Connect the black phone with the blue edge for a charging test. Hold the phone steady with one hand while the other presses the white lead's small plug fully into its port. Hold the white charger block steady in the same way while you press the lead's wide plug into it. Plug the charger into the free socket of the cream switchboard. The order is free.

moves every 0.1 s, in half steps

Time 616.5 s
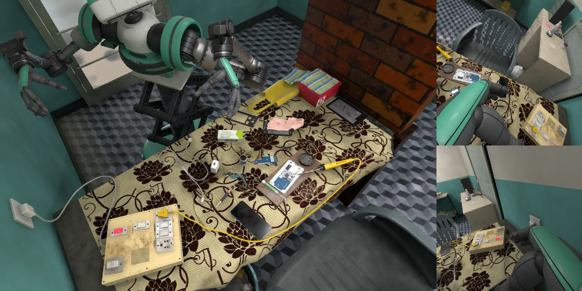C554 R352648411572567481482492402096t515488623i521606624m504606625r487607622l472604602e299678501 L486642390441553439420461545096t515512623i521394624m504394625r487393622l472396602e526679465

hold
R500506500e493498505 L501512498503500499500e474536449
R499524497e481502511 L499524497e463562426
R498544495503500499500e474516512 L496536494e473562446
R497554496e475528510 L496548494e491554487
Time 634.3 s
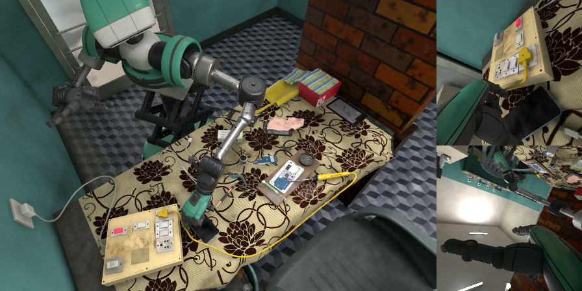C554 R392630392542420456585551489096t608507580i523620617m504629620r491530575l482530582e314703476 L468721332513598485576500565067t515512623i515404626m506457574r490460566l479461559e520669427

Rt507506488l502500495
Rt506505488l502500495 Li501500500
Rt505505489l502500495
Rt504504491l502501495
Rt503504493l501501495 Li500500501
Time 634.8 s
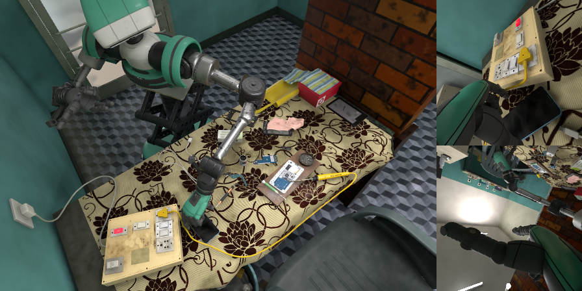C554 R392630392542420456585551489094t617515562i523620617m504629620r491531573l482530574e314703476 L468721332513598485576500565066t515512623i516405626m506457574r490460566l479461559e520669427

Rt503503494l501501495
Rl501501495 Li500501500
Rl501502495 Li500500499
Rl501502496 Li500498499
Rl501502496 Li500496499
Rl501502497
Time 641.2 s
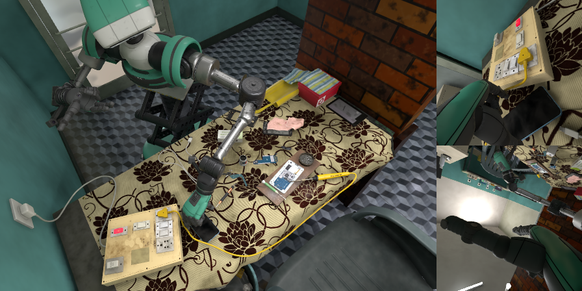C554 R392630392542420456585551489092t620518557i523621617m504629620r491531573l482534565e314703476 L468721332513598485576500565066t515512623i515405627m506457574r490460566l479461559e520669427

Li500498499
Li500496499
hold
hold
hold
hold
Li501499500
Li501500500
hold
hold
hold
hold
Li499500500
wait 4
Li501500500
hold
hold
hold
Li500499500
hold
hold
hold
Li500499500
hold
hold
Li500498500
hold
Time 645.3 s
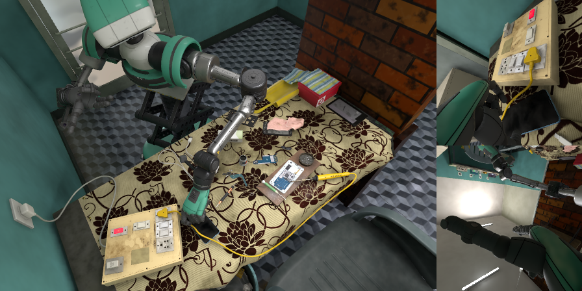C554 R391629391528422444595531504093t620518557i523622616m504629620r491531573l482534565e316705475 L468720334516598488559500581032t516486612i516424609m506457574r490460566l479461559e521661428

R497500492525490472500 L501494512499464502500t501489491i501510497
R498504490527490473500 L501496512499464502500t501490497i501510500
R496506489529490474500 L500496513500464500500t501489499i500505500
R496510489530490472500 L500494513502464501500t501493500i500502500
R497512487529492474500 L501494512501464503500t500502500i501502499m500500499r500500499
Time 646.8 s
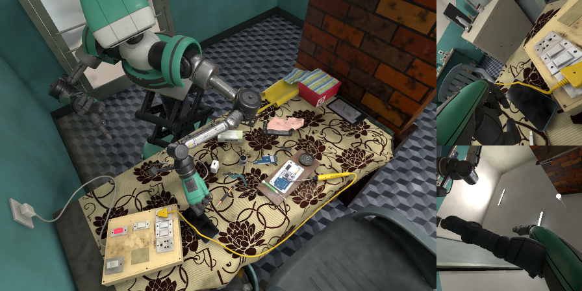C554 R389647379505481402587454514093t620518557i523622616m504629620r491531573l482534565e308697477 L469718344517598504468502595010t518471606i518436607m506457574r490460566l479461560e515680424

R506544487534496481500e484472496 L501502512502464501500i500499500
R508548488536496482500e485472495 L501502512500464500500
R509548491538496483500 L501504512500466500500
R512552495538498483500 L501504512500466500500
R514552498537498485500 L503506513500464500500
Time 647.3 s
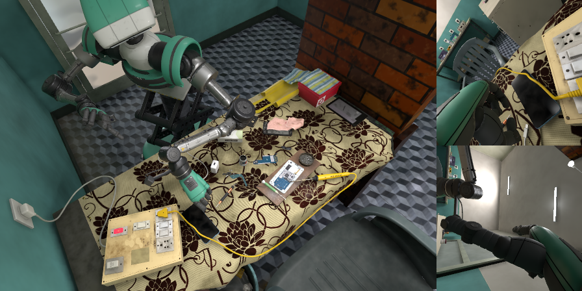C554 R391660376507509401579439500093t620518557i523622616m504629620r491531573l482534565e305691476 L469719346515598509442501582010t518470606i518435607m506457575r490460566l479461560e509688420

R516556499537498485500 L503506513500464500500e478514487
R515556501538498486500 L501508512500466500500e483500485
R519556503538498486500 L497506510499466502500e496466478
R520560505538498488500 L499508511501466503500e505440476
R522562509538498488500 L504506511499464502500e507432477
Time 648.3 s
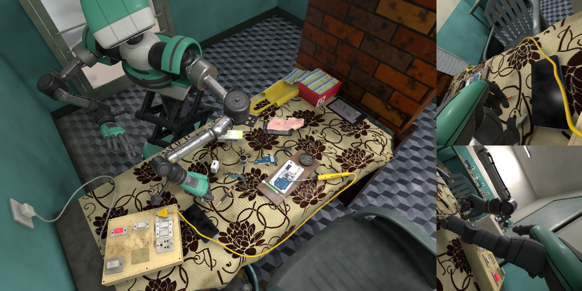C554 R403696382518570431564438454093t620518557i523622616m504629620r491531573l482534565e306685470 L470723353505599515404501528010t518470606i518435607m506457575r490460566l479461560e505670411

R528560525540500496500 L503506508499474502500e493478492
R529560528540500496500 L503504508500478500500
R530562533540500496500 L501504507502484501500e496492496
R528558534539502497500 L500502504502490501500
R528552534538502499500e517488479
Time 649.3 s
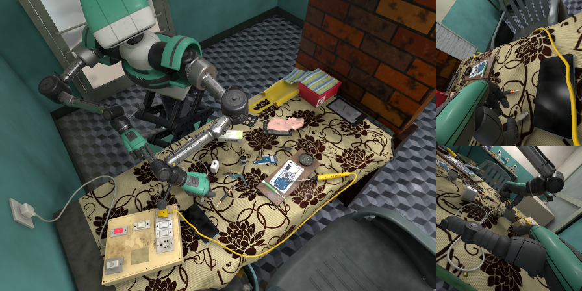C554 R415720396520595477561469427093t620518557i523622616m504629620r491531573l482534565e313681462 L470724354502599516401500513010t518470606i518435607m506457575r490460566l479461560e504666409

hold
hold
hold
L499512502
L501524503
L500532504
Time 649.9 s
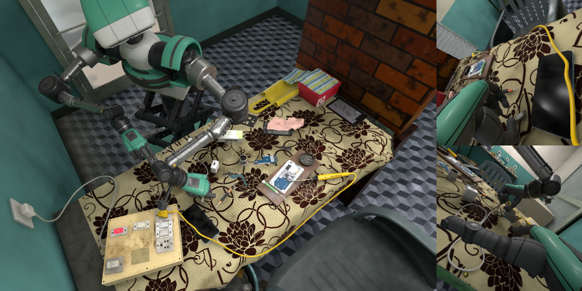C554 R415720396520595476561469427093t620518557i523622616m504629620r491531573l482534565e313682462 L470727355502599516401500513010t518470606i518435607m506457575r490460566l479461560e503667409

L500534504502498501500
L499530502
L500522500
L500516500e500496500
L500512500
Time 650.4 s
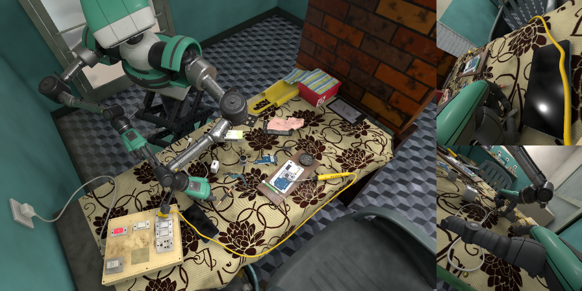C554 R415720396520595476561469427093t620518557i523622616m504629620r491531573l482534565e313682462 L470734355502599517401500512010t518470606i518435607m506457575r490460566l479461560e503669409

L500506500
hold
L500500500
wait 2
L499500502
L499502502
L499504502
hold
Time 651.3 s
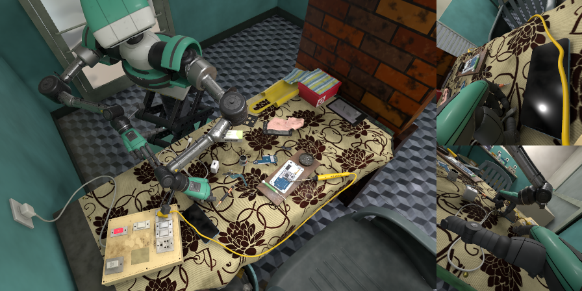C554 R415720396520595476561469427093t620518557i523622616m504629620r491531573l482534565e313682462 L470735355502599516401500512009t518470606i518436607m506457575r490460566l479461560e502668409

L500504500
Li499500501
hold
Li499499502
Lt500498500i500501501
Lt499495500i500504501
hold
Li501504501
L499504502i500504501
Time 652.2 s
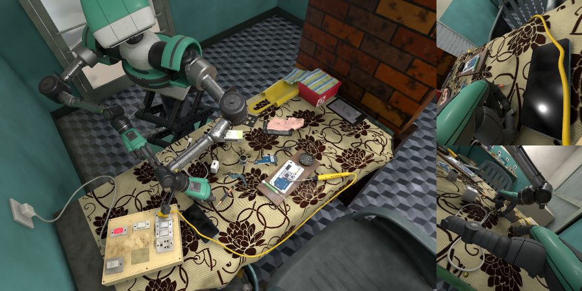C554 R415720396520595476561469427093t620518557i523622616m504629620r491531573l482534565e313682462 L470735355502599516401500512003t517466606i518439607m506457575r490460566l479461560e502668409

Lt500499501i500504501
Lt500498501i500504501
Lt500498500i500504500
Lt501497500i501505501
Lt501500499i500501500m500500499
Lt501498498i501503499m500500497r500500498l500499498
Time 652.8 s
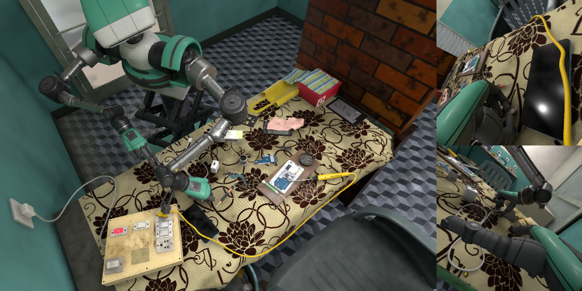C554 R415720396520595476561469427093t620518557i523622616m504629620r491531573l482534565e313682462 L471735355502599516401500512000t518464607i519444608m506457574r490460566l479461560e503668409

Lt500497497i500503497r500500497l501500497
Lt500496498i500504498m500500497r500500497l501499497
Lm500500497r500500497l501499497
Lm500500497r500500497
Li501504499m500500497r500500497l500500498
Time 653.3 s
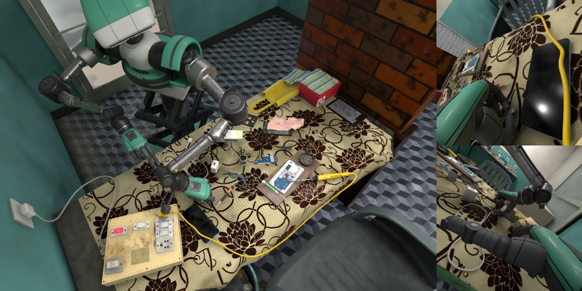C554 R415720396520595476561469427093t620518557i523622616m504629620r491531573l482534565e313682462 L470735355502599516401500512000t518464606i519444607m506456569r490460561l479460555e502668409

Lm500500497r500500497l500500498
Rm500511494
Rm500514491 Lm500500497r500499497l500499498
Rm500513491
Rm501509494 Lm500500497l500499498
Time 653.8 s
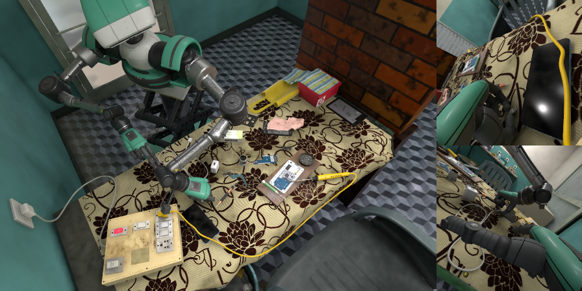C554 R415720396520595476561469427096t620518557i523622616m504642612r491531573l482534565e313682462 L470735355502599516401500512000t518464606i519444607m506456565r490459558l479459553e503668409

Lm500499498r499499499
hold
hold
Lr500499499
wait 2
Rt500500499i500503498m500501498 L500494500t501494497i501506497r500499500
L500482500500502500500t501493497i501507497
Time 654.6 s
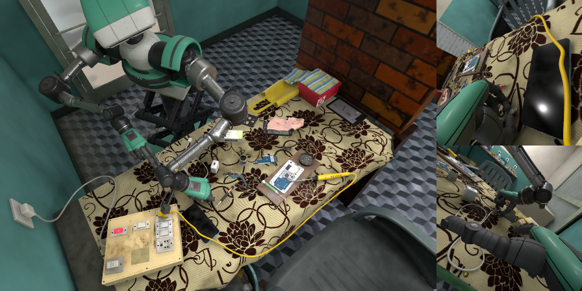C554 R415720396520595476561469427096t620518557i523623616m505647609r491531573l482534565e313682462 L470735355502599516401500512000t518464606i519444607m506455563r490458556l478459551e503668409

Rm499500500 L499470497500506500500
Rt500500499m500499501 L501466494500510500500t501494497i501506497r500499499
Rt500501499m500499501 L502476483500522500500t500496498i500504498
L500488473500532500500t500497499i500503499r499500500
Rt500501499 L500496469500538500500m500500501r500501501l500500501
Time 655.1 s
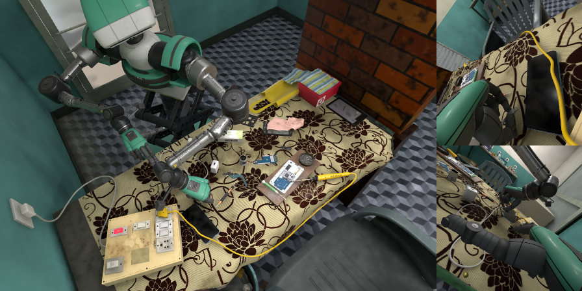C554 R415720396520595476561469427096t620519555i523624615m504647608r491531573l482534565e313682462 L470729351505599516405500530000t517464606i519444608m506455563r490457556l478459551e504667409

Rt500501499 L501496467498540499500i501503498
Rt501500499 L501496467498540499500t501496498i501504498
Rt501500499 L499494466498540499500m500500501r500500501
Rt500500499 L499496466500540500500
Rt499498503 L501496467500540500500
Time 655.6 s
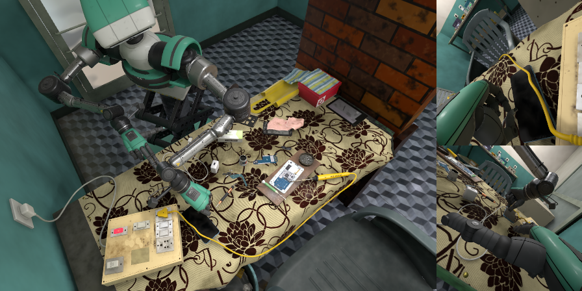C554 R415720396520595476561469427096t620519554i523624615m504647608r491531573l482534565e313682462 L470728342510599514421499562000t518464606i519444608m506456565r490458558l478459552e505666411

Rt499499503 L503496468497540501500
Rt500501500 L503496468497542501500
Rt500501499 L502496470500542500500t500495498i501505497m500500499r500500499
L505496469500540500500t500494497i501506496l500500499
Rt500500499 L507498468497540501500t500493497i501507496r500499498
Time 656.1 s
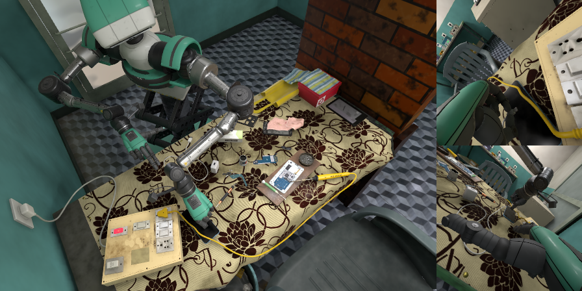C554 R415720396520595476561469427096t620519555i523624615m504647608r491531573l482534565e313682462 L471727333513599509449499586000t518464606i519444608m506456564r490458557l478459552e508666413

L512498468497540501500t501494497i501506497m500499499
Rt500501499 L515498470498540499500t501493497
Rt500501499 L517500471500540500500t501492496i502507496
L520502470500540500500i501508495
Rt501500499 L521502468499540502500
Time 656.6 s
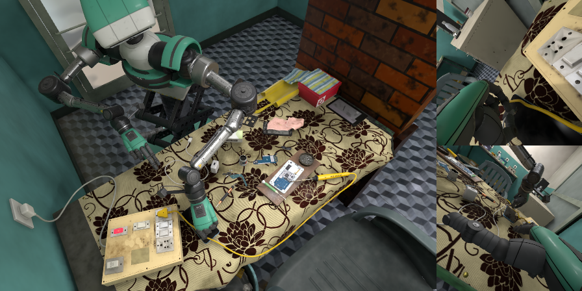C554 R415720396520595476561469427096t620520553i523624615m504647608r491531573l482534565e313682462 L475727325515599503483499599000t518464607i519444608m506455563r490457556l478459551e512665417

Rt501500499 L522502469497540501500
L524500470497540501500
Rt499499503 L522500469500540500500
R503500499t499498504 L522500469500540500500
R511506487 L522502471498542499500e497494496
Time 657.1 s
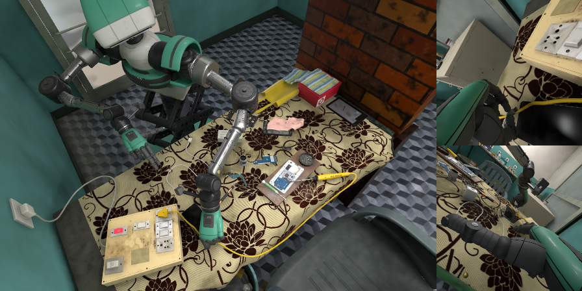C554 R415720396520595476561469427096t620519555i523624615m504647608r491531573l482534565e313682462 L480728317515599498515499599000t518464607i519444608m506455563r490457556l478459551e513665418

R522512473 L524502470498542499500
R539522454503500499500 L522500469500540500500
R551528438 L521504472500538500500
R561534428 L515506479497536501500
R563536424501500498500e585504460 L510508489498534499500
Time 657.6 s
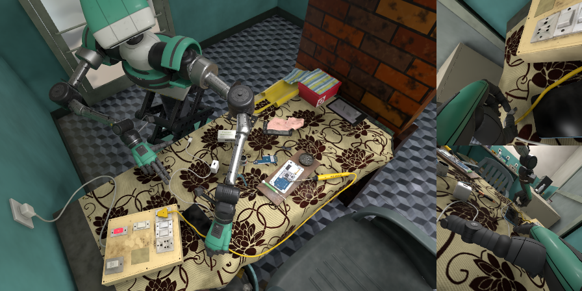C554 R427727381521595478561470427096t620518556i523624615m504647608r491531573l482534565e327684454 L486729309512599492551501586000t518464607i519444608m506455563r490457556l478459551e509666414

R562534426e587500465 L504508497500530500500
R556532432499500497500e585500473 L501508503500526500500t500493497i501507496
R547528446 L497510505500524500500t500496498i501505497
R536524455 L497510505500524500500i501504498r500500501l501500500
R529518465e554514496 L497510505500524500500m500501501r500501501l501500501
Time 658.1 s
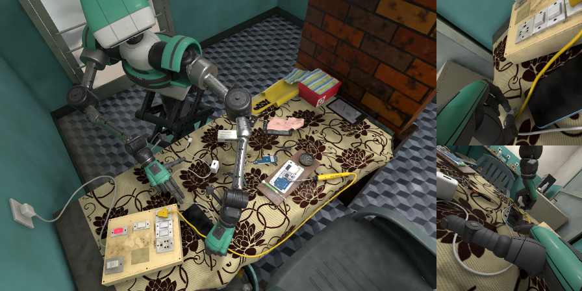C554 R440734366522595479561470427096t620518556i523624615m504647608r491531573l482534565e347684447 L486731310510599489569501572000t518464607i519444608m506455563r490457556l478458551e507668412

R523516471e548520502 L496510504500522500500m500501502
R520514479e539516502 L496508503500518500500r500501501
R513510482 L499504502500512500500
R507506490
hold
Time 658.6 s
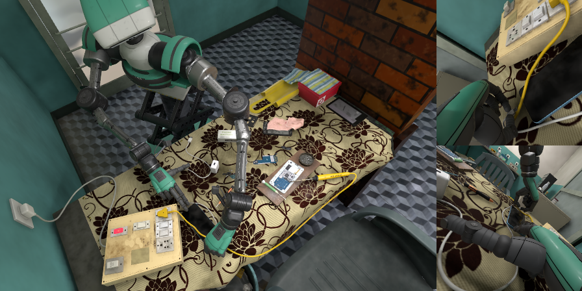C554 R443737361522595478561469427096t620518556i523624615m504647608r491531573l482534565e356687447 L485733310508599488577501564000t518464607i519444608m506456565r490458558l478459552e505669410

hold
hold
R502502501 L497502505
R503504499 L496504509
R504504500 L496506512502498501500
R502504501 L496504512501496503500
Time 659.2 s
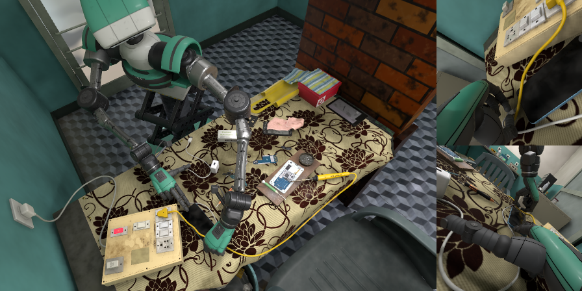C554 R444738361522595478561469427096t620518556i523624615m504647608r491531573l482534565e357687447 L485734311508599489577501564000t517464607i519444608m506456565r490458558l478459552e506669411

R502504501 L495504511
R500504500 L496504509t502495497i501505497
Ri500502498r499500500 L497504505t502494497i501506497m500500499r499499499
Ll500500499
Lt503493497i501507496m500499498
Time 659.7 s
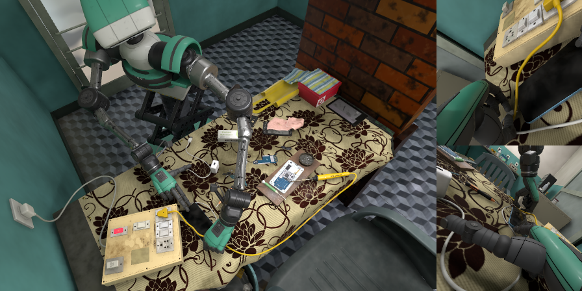C554 R444738362522595478561469427096t620518556i523624615m504647608r491531573l482534564e358687447 L484734313508599489576502565000t516464606i519444608m506456564r490457557l478459552e507669413

Rr499501500 Lt503492496i501508495
Lr500500499
Rr500501500
hold
Rm500494505r501500501
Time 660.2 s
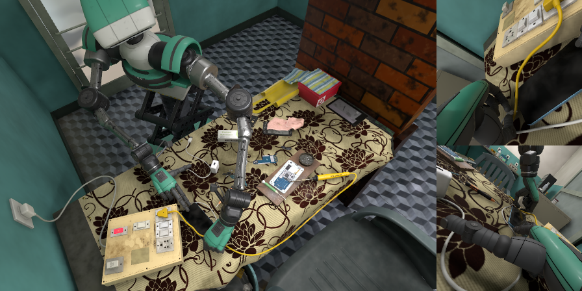C554 R444738362522595478561469427096t620518556i523624615m504647608r491531573l481534564e358687447 L484734313508599489576502565000t515464606i518444608m506455563r490457556l478459551e507669413

Rr501500501 L497502501
Rm500494504
Rm500496502r500499501
Rm500495503
Ri500503498m499494504r499499501
Ri500503498m499494504r499500500
Rm499494504r499501499
hold
Rm500494504r499502499
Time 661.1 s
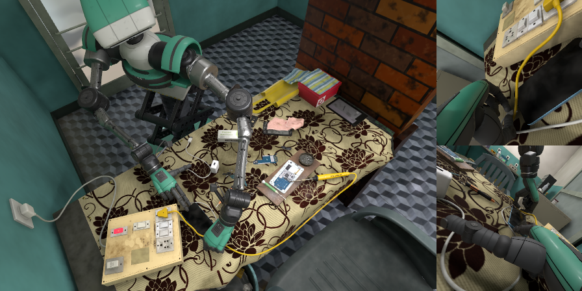C554 R444738362522595477561468427096t620518556i523623616m504639614r490531573l482534564e358687447 L484734313508599489576502565000t515464606i518444608m506455563r490457556l478459551e507669413

Ri501502498
Rr500501500
Rr501500500
Rm500494504r501499500 L500502500
Ri501503498 L504494500501500498500
Rr500499499 L510484503
Ri500503498m500494504 L522478513499500497500t503493497i502507496
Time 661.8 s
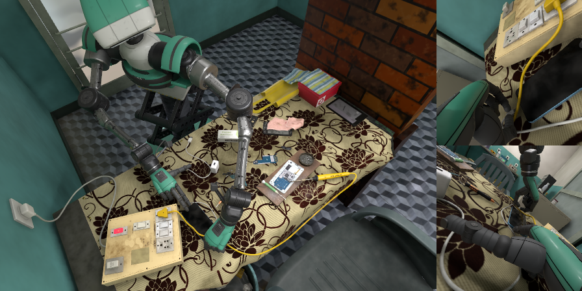C554 R444738361523595477561468427096t620518556i524623616m504639614r491531574l482534564e358687447 L485733313508599489576501565000t516464606i519444608m506455563r490457556l478459551e508669413

Rr499499498 L531480527t502495498i501505497
L533490532t502496499i501504498m500501501
Ri499503498r500500499 L529500530r500500501l501500501
Rr500501500 L520504523t501496498m500501502
L514504516r500500501
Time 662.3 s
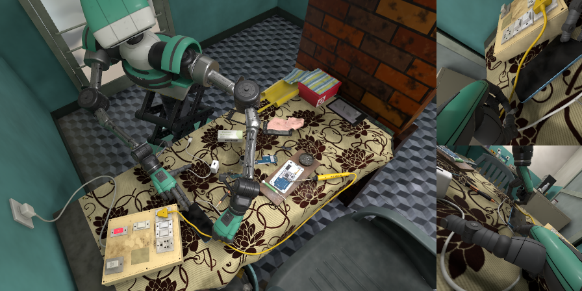C554 R444738362523595477561468427096t620518556i523623615m504639614r491531573l482534564e357687447 L492731320509599489576500565000t518464607i519444608m506456564r490457557l479459552e515666420

L507504508
hold
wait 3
Ri500502498
L500502500503500499500
R500500500500500500500 L500504500506502501500
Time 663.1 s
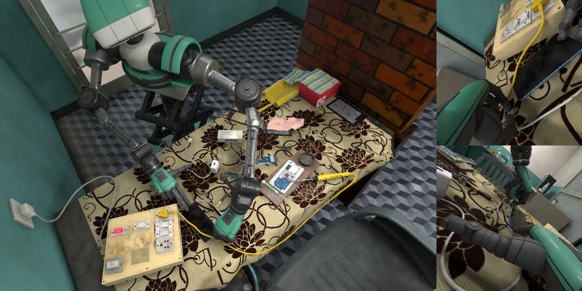C554 R444738362523595477561468427096t620518556i523623616m504639614r491531573l482534564e358687447 L493731321509599489576500565000t518464606i519444608m506456565r490457557l479459552e515666421

R500498500i501503498 L501508498509504500500
R499500502502500501500i501503499 L501510498509504500500
R499500502m501494504 L499510497509502500500
L497510496509502500500
Ri500503498 L489506490508502502500
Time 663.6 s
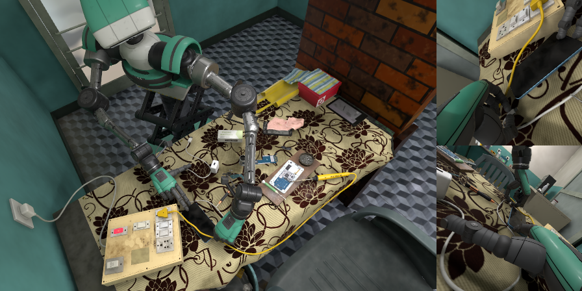C554 R444738361523595477561468427096t620518556i523623615m504638615r491531573l482534564e357687447 L493734321509600497578495563000t518464606i519444608m506456565r490457557l479459552e511668416

Ri500501500 L479502483
R500500500504500502500i499498501 L473500478
Ri499498501 L472500475
Ri499500500m500494504 L471500474
R499502502501500503500i499498502m500494504 L470500476
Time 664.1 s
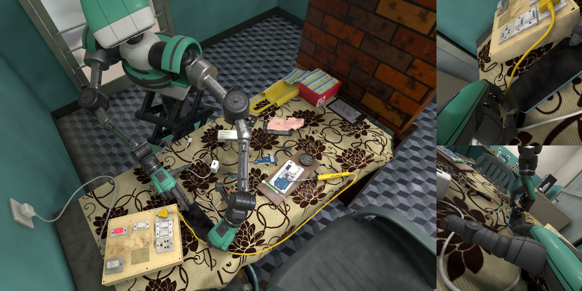C554 R445738361522595478561469427096t620518556i523622616m504637615r491531574l482534564e358687447 L487734315508600499578494562000t518464606i519444608m506456565r490457557l479459552e504670410

L471498477
Ri500501500 L477498479
Ri501503498 L486498488
R499504502504500502500 L499500502
Ri502503498 L509500509
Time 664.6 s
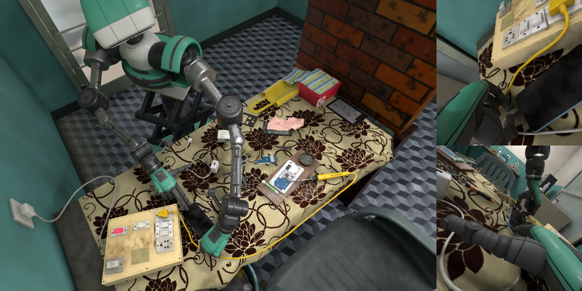C554 R444738362522595479561470427096t620518556i523622616m504638615r491531574l482534564e358687447 L482734312508600499578494562000t518464606i519444608m506456565r490457557l479459552e499671407

Ri502504497 L512500513
Ri502505497m500494504 L509500509
Ri502504498
Ri501501500
Ri499500500m499494504
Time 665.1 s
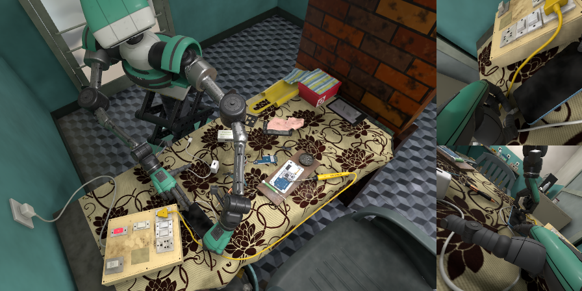C554 R444738362522595479561470427096t620518556i524625615m504638615r491531574l482534564e358687447 L484734313508600499578494562000t518464606i519444608m506456565r490457557l479459552e502671408

hold
Ri498503498 L500498500498500499500t501494497i501506497l500500501
L499498502495496497500t501492496i501508496m500500499l500501500
Ri498502498 L498500504m500499499r500500499l500500499
R500502500i499502498 L496500507t501491496m500499498e513490511
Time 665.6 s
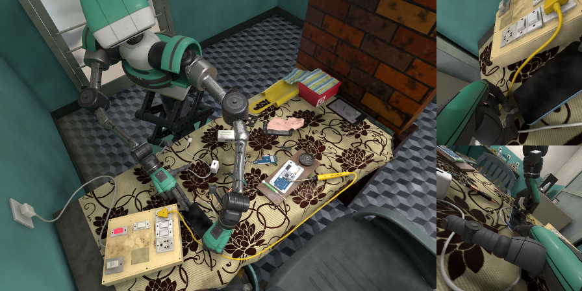C554 R444738362522595479561470427096t620518556i523625614m503638615r491531574l482534564e358687447 L484734314509600497577495564000t518464607i519445608m506456564r490458557l478459552e504670410

R500502500i500502499 L495500506497500501500
Ri500499501 L496498504r500499499
Ri501498502 L496500504
Ri501498502
Ri502498502
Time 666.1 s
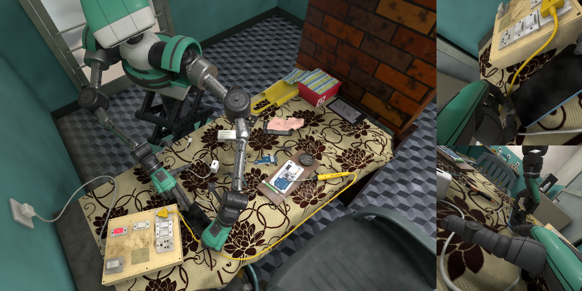C554 R444738362522595479561470427096t620518556i523624615m504638615r491531574l482534564e358687447 L483734315509599495577496564000t518464607i519444608m506455563r490457556l478459551e506669411

hold
Ri501501499
Ri499503498 L499500502
Ri498503498 L498500504
Ri499503498 L497500505
